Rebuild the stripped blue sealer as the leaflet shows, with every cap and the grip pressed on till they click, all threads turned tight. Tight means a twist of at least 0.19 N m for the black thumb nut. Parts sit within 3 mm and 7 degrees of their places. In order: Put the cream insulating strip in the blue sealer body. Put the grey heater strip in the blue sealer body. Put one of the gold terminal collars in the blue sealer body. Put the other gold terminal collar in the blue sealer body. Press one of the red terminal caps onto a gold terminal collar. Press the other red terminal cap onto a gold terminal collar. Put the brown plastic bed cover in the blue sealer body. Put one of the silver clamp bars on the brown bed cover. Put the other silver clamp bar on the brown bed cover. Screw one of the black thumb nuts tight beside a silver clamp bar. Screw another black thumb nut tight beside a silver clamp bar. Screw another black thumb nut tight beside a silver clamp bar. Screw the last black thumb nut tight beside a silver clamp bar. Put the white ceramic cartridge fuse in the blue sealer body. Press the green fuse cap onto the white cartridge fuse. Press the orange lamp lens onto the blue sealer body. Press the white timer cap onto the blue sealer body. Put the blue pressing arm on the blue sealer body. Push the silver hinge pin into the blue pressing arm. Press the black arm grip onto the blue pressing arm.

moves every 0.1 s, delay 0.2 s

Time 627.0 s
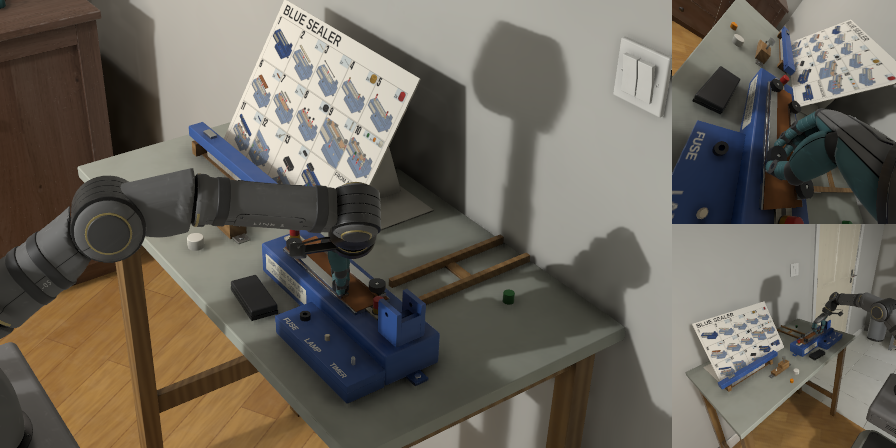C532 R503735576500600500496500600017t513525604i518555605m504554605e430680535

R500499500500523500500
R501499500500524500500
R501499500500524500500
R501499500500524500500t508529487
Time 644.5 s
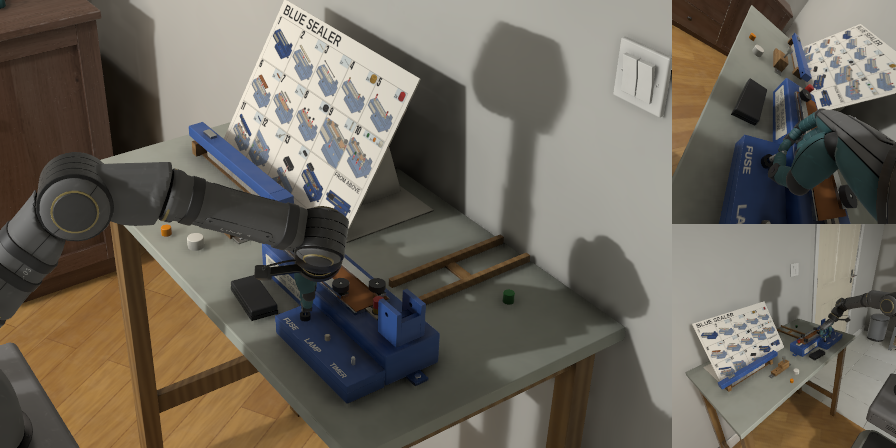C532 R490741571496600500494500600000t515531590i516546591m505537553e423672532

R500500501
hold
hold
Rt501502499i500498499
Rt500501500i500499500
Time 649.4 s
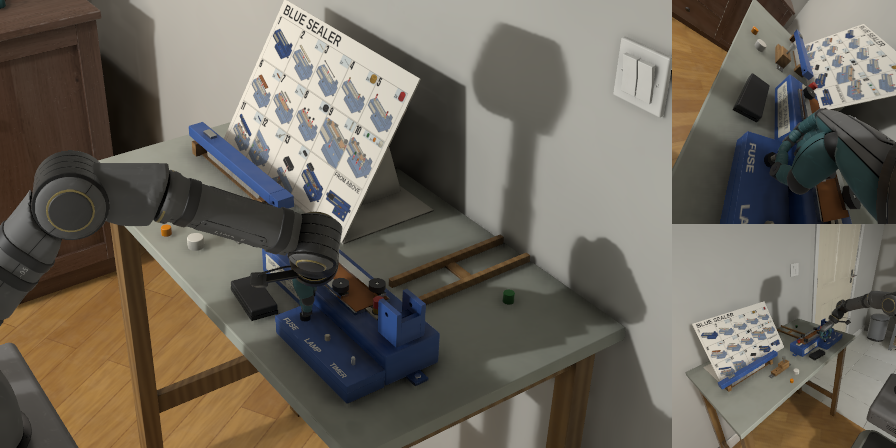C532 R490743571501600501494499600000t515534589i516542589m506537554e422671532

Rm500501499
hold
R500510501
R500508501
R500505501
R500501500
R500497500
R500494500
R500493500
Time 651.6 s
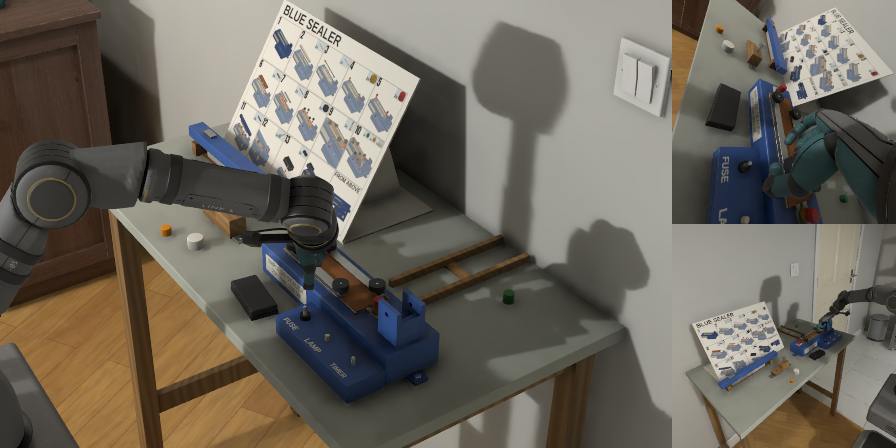C532 R493729572500600500516500599018t514518591i514561592m506537560e417667532

R532498506500515499500
R525500505500511499500
R517500504500508500500
R510500502
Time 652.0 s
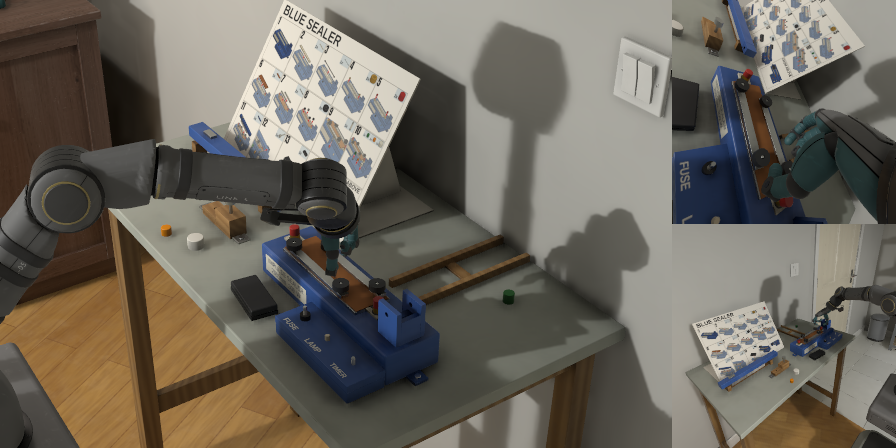C532 R504725574500600500536500593018t514518591i514561592m506536562e421670534

hold
hold
R500500499
hold
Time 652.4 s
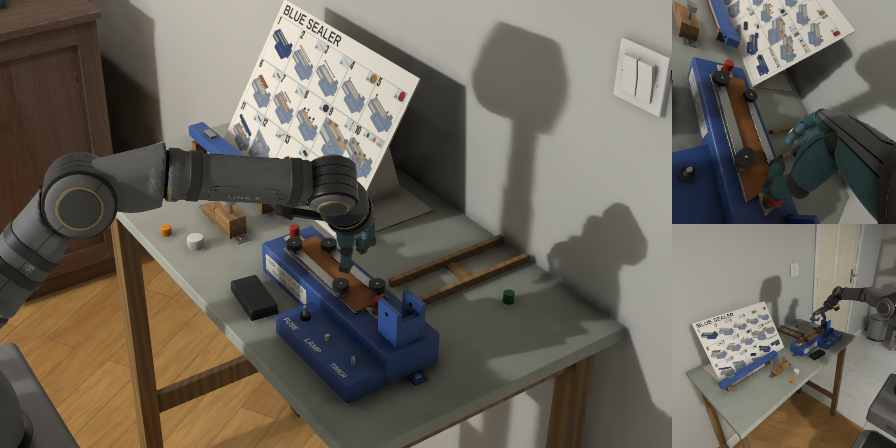C532 R509725575500600500542500591018t514518591i514560592m506536562e424673535

hold
B503499500
B514496500
B528491500
B541487500
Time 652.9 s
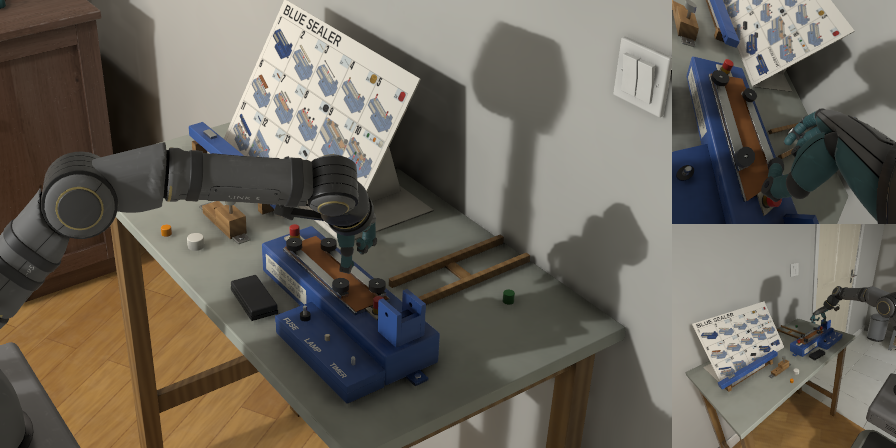C532 R510725575500600500542500591018t514518591i514560592m506536562e426673536

B550485500
B555483500
B555483500
B550484499
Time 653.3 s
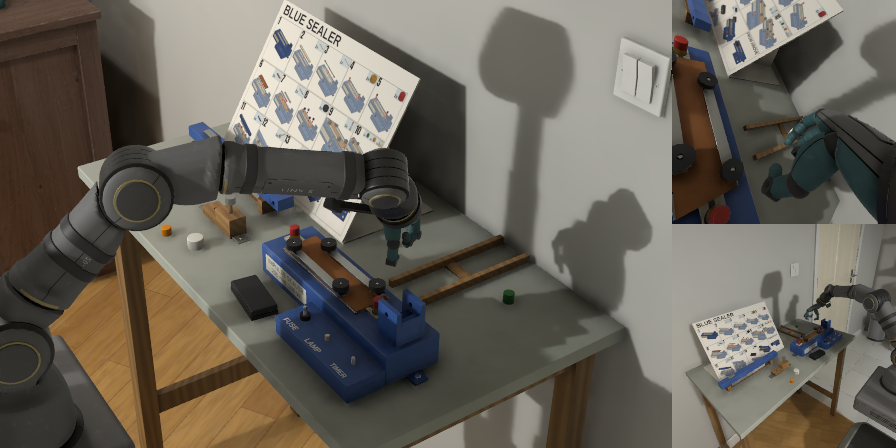C532 R528725580500600500542500591018t514518591i514560592m506536562e440673540

B542487499
B530491500
B516495500
hold
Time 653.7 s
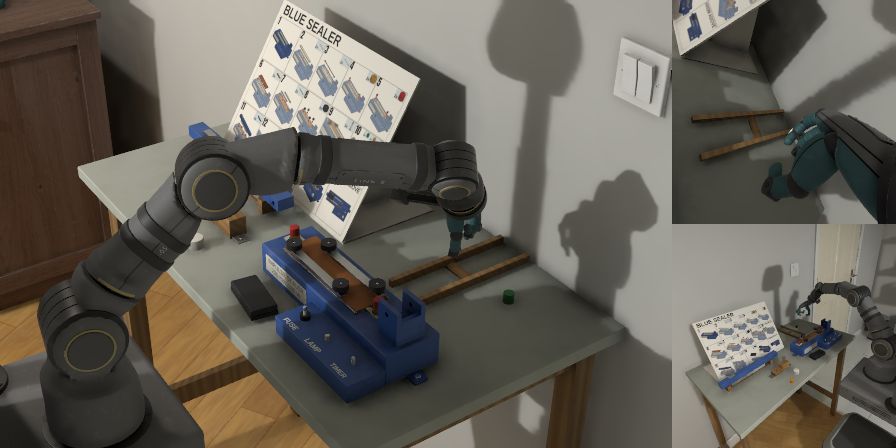C532 R549726586500600500542500591018t514518591i514560592m506536562e462673546

hold
hold
hold
hold
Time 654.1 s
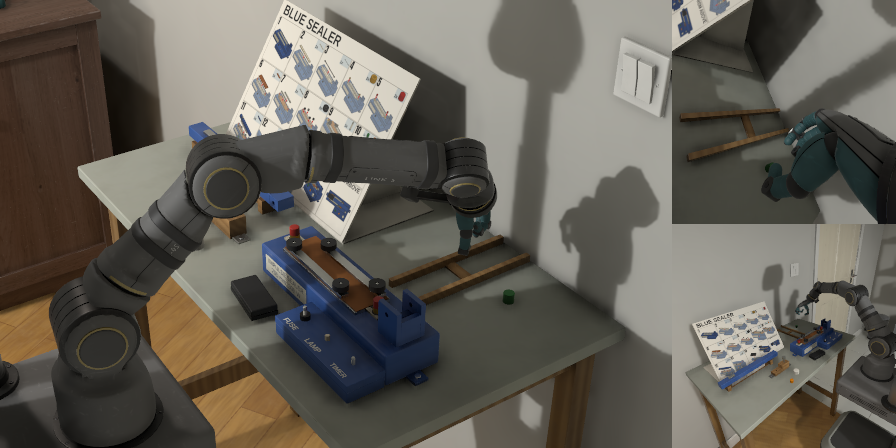C532 R551725586500600500542500591018t514518591i514560592m506536562e466673547

hold
R508500501500503500500
R518500503500507500500
R529501505500512500500
R535503506500515500500
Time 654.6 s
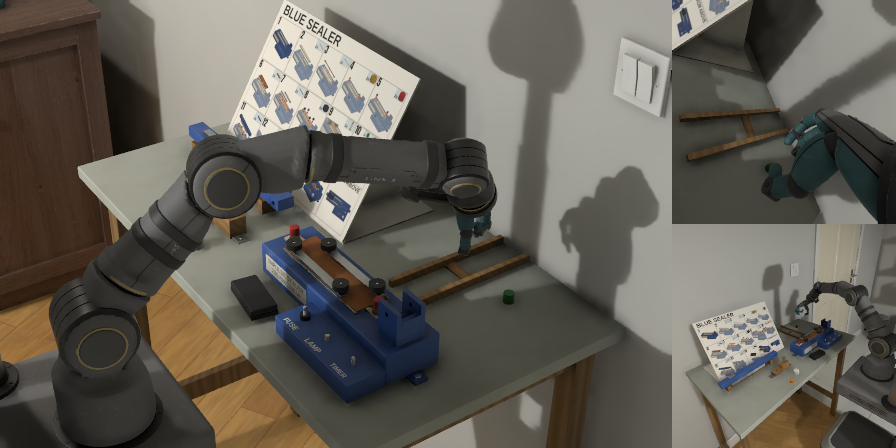C532 R552725586500600500543500590018t514518591i514560592m506536562e467673547

R534513506500517500500
R529523505500518500500
R521531504500519499500
R514535502500519499500
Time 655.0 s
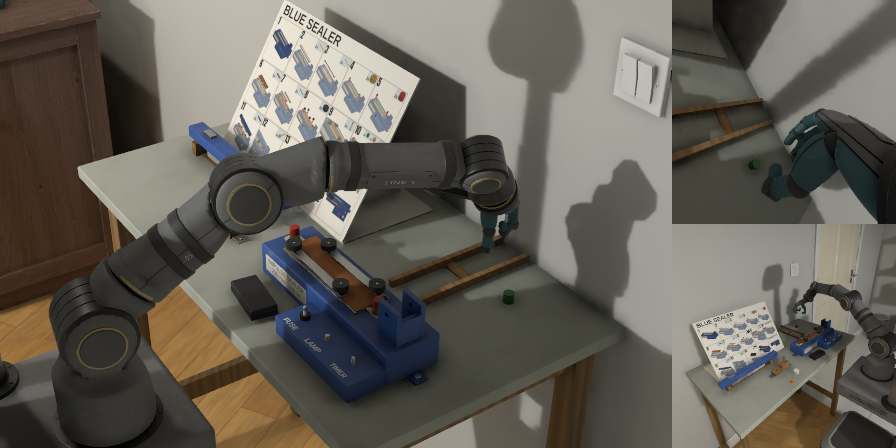C532 R562727588499600500557501582018t514518591i514560592m506536562e474682549

R507535501500518499500
R504533500500515499500
R502526501500511499500
R501518500500508500500
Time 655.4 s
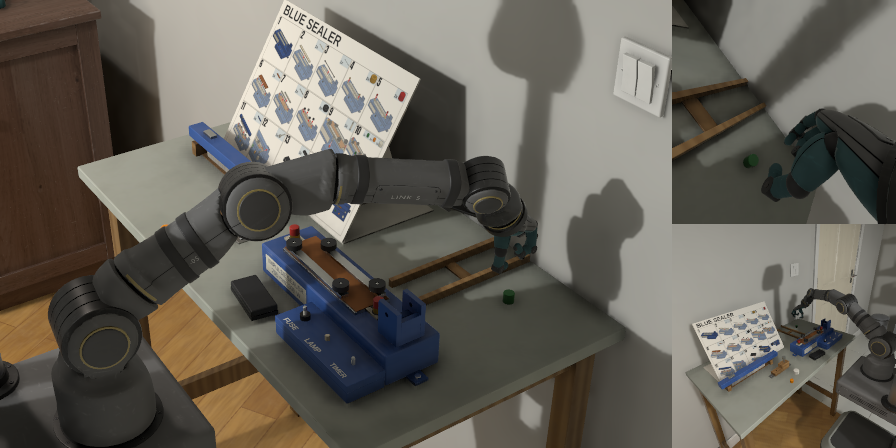C532 R568738589499600500573501568018t514518591i514560592m506536562e475686553

R500510500
hold
hold
hold
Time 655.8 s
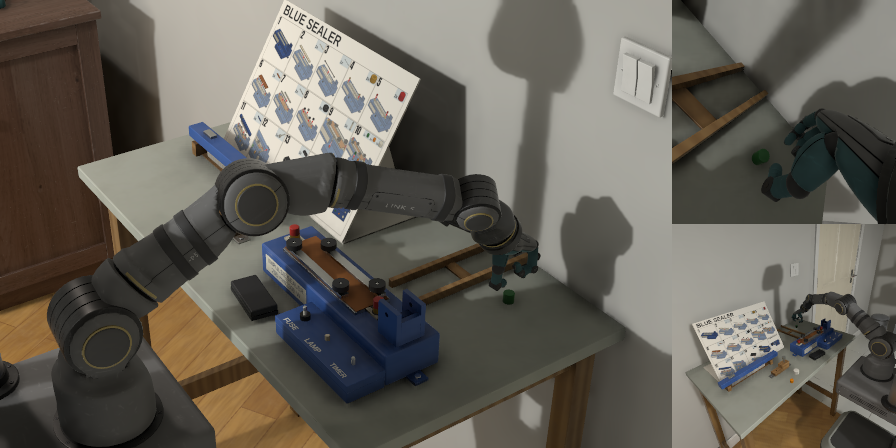C532 R569745590500600500580500559018t514518591i514560592m506536562e474686555

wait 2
R500509503
R500518506
R500523506
R500521504
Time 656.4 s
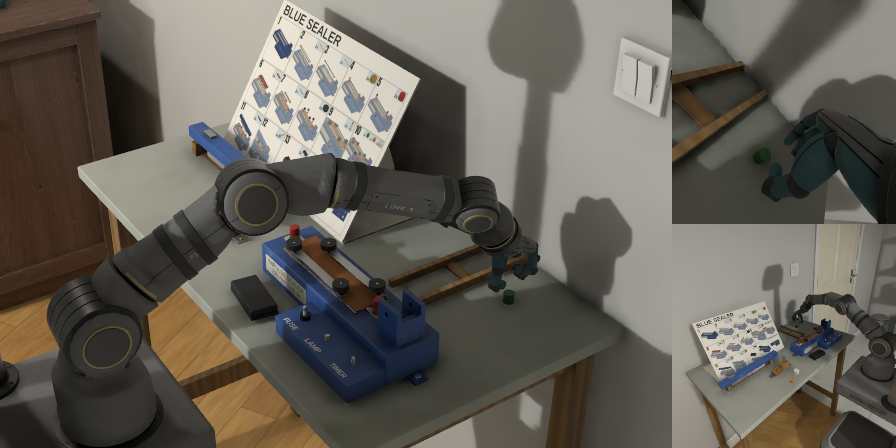C532 R568746590500600500581500559018t514518591i514560592m506536562e474686555

R500514502
R500507500
hold
hold
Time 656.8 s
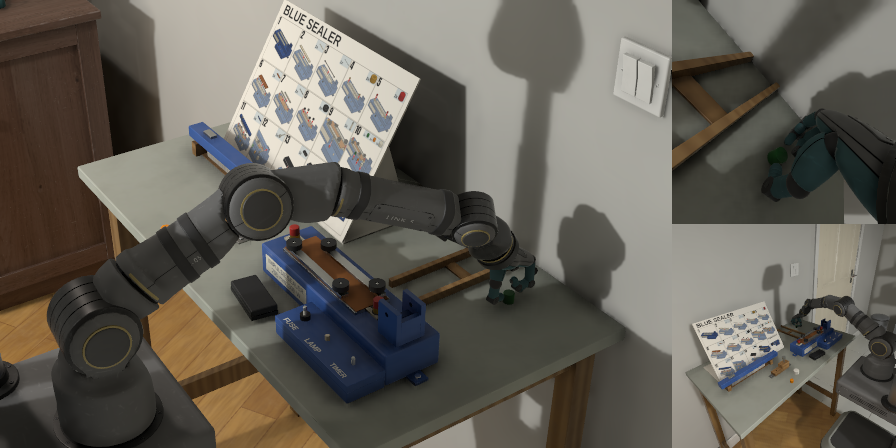C532 R568754592500600500581500559018t514518591i514560592m506536562e475689556

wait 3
Rt501505500i501495500
hold
Ri501495500
Ri500495500
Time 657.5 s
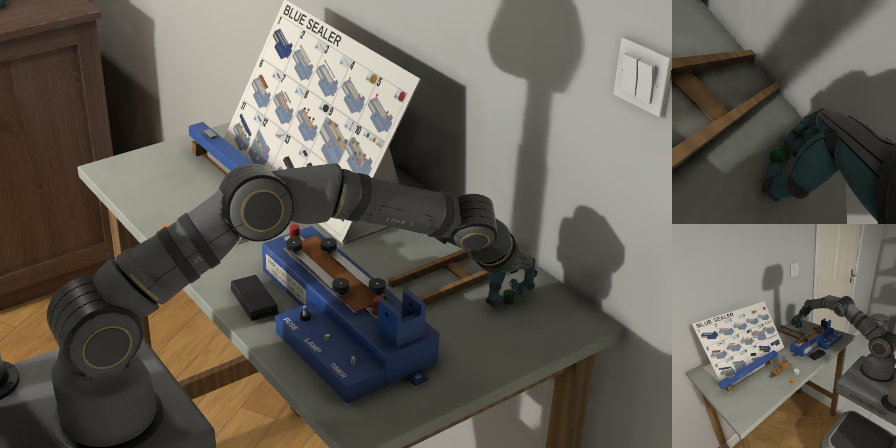C532 R568754592500600500581500559015t514520591i514558592m506536562e475688556

Rt500502500i500495500
Rt500502500i501495500
Rt500503500i501495500
Rt500500499i500499499
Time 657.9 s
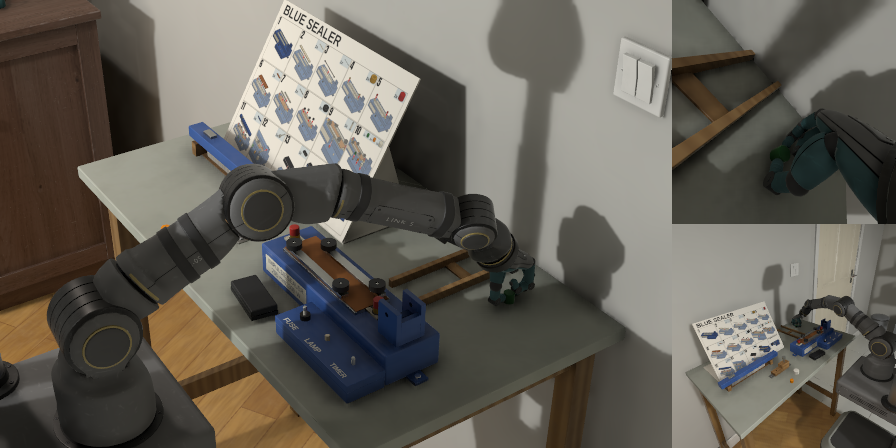C532 R568754592500600500581500559009t515523591i515553592m506536562e475688556

Rt500502498i500497498m500500498
Rt500505498i500496497m500500497
Ri501496498
Rt501505499i501494498m500500497
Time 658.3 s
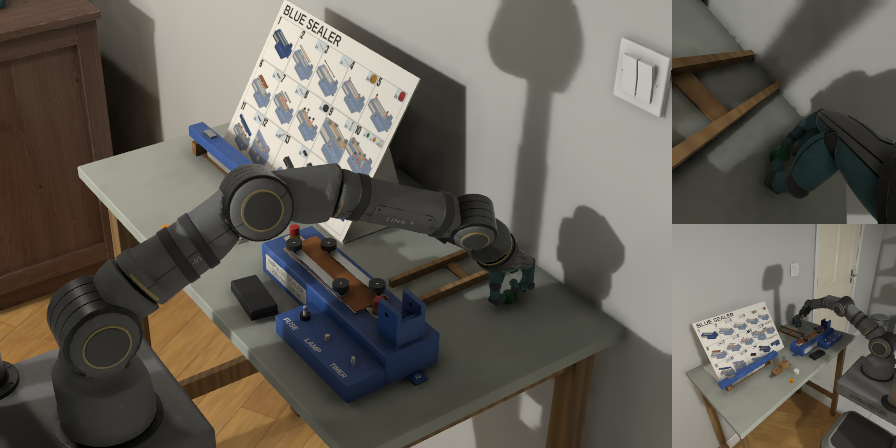C532 R568754592500600500581500559008t514523590i515551592m506536562e475688556

Rt501505498m500500497
hold
Rm500500497
hold
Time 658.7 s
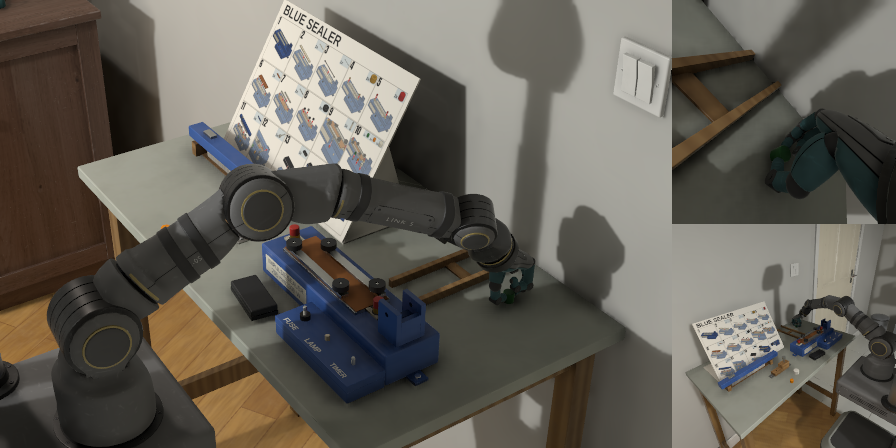C532 R568754592500600500581500559006t515525590i515550592m506537558e475688556

R500498500t500507497i501493496m500500497
R500491500t501511495i502489494m500501498
R500482500t502515493i503486492
R500470500m500501499
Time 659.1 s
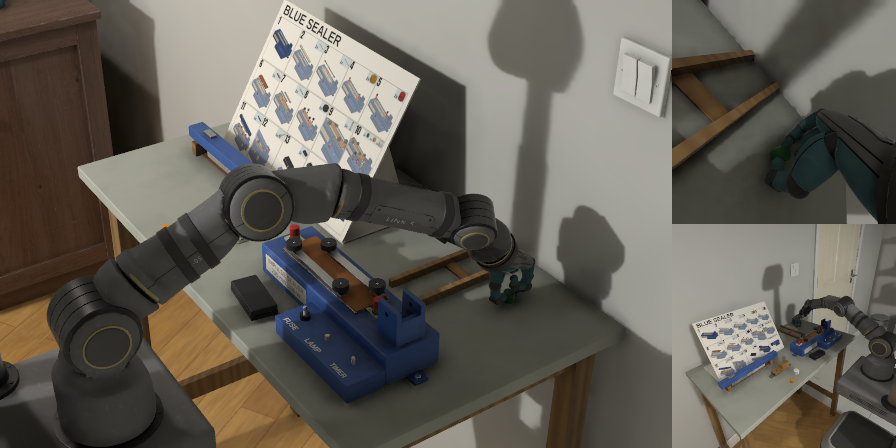C532 R568754592500600500581500559006t514525590i515550592m506537554e475688556

R500461500t502516492i503485491
R500454500
R500452499
R500456500
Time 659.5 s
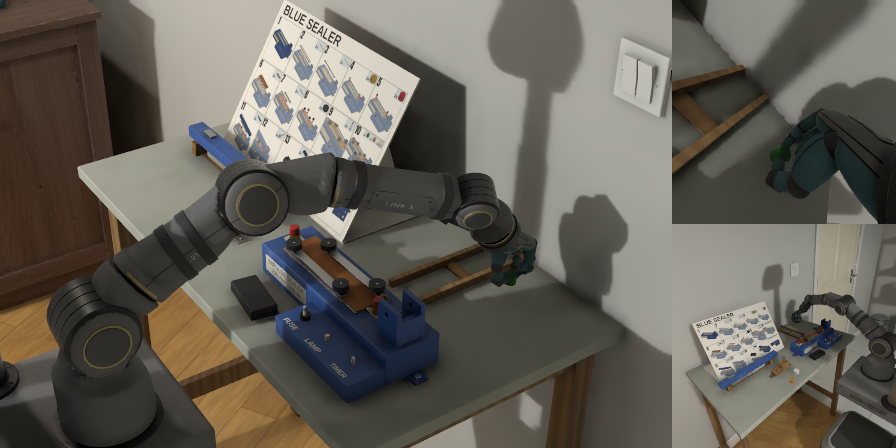C532 R568744592500600500581500559006t514525591i515550592m506538553e474686556

R500463499
R500473500
R500482500
hold
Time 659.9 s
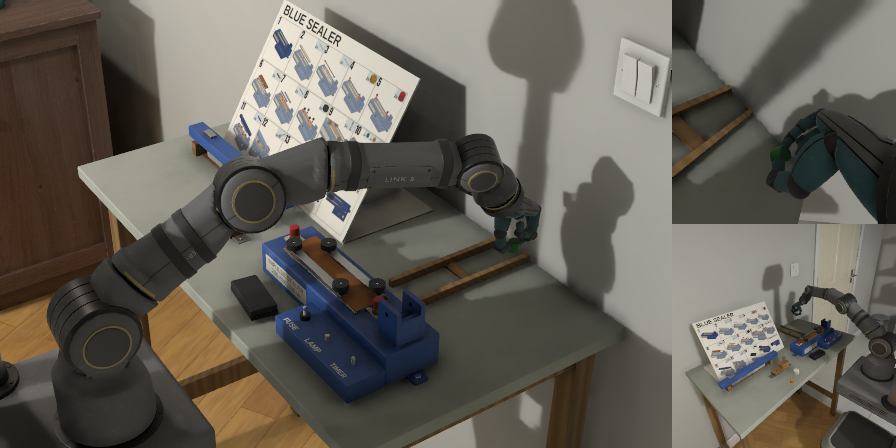C532 R568728592500600500581500559006t514525591i516550592m506538553e473685555

R500496499
hold
hold
hold
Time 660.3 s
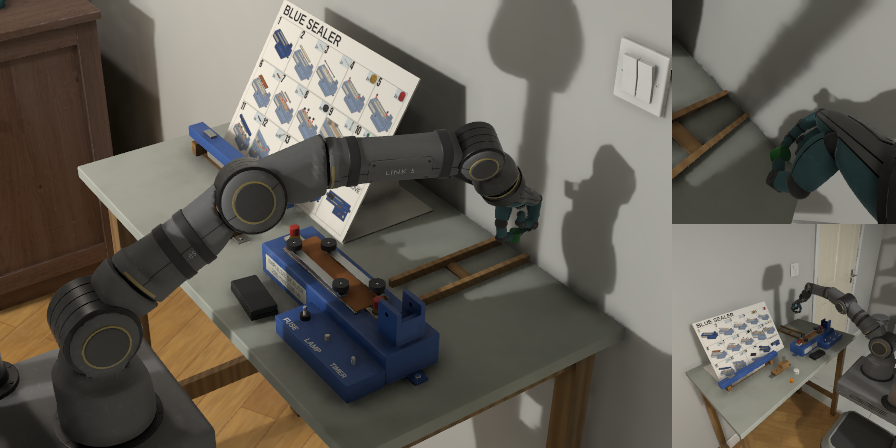C532 R568726592500600500581500559006t514525591i516550592m506538553e473685554

Rt504516492
B497506500
B492516500
B486527500
B481536500
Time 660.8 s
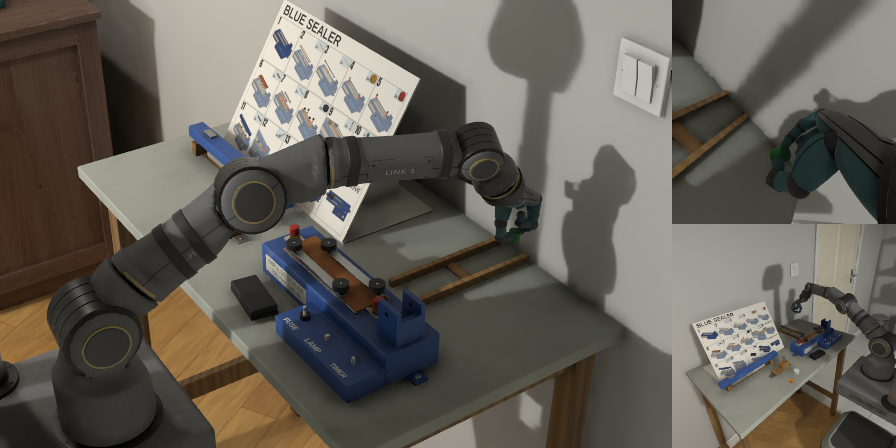C532 R567726592499600500581501559006t514525591i516550592m506538553e471685556

B477545500
B474551501
B472555501
B471557500
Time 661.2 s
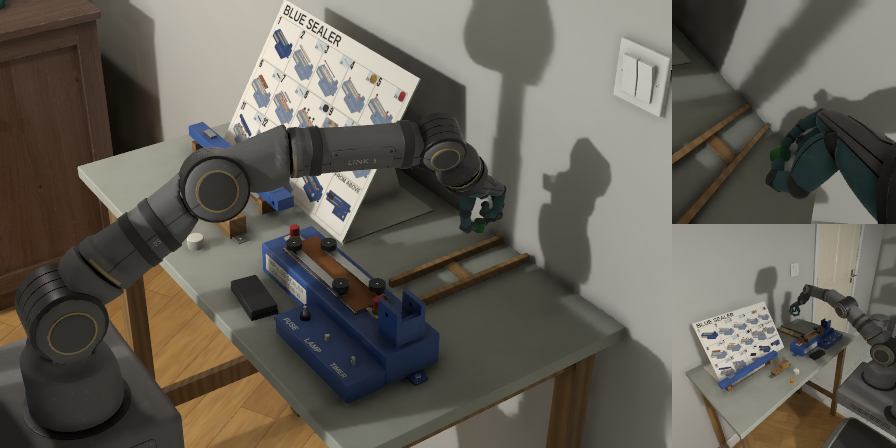C532 R551726602500600500581500559006t514525591i516550592m506538553e453685567

B472557500
B473554501
B475549501
B478543500
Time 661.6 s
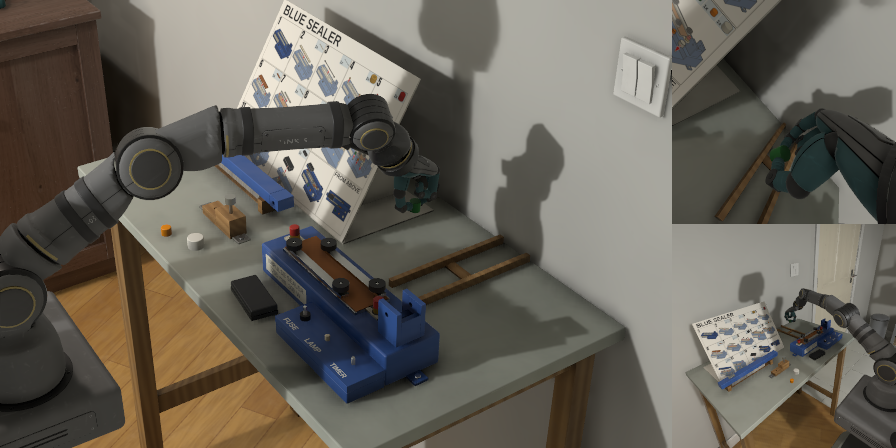C532 R529726615500600500581500559006t514525591i516550592m506538553e435685577

B483534500
B488524500
B494512500
hold
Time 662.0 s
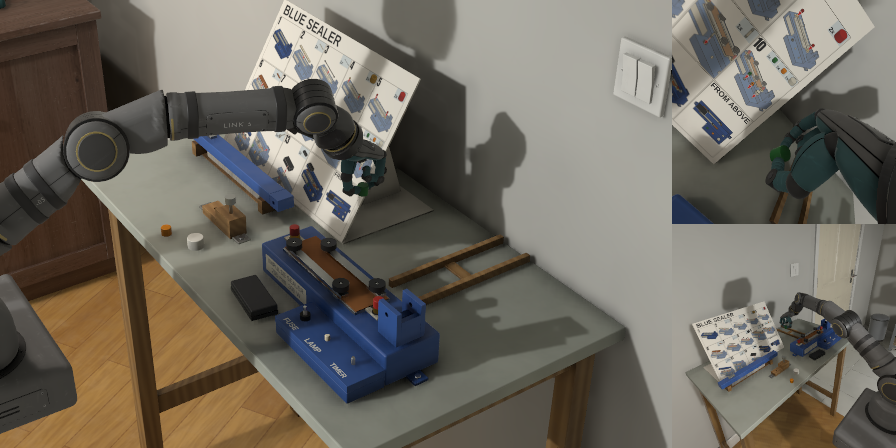C532 R511726626500600500580500559006t514525591i516550592m506538553e416685588

hold
hold
hold
hold
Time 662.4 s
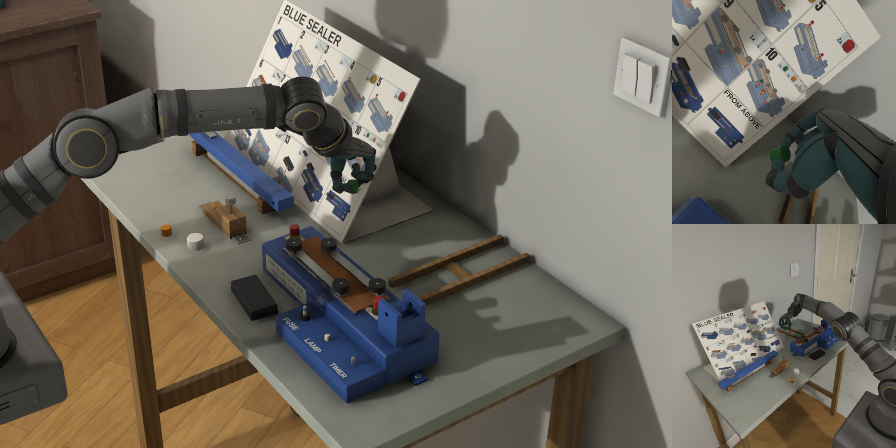C532 R508726627500600500580500559006t514525591i516550592m506538553e414685590

hold
R500499499
R500499494500503500500
R500498485500507500500
R500496473500514500500t504516492i502485492e489481492
R498494458500521500500e484473486
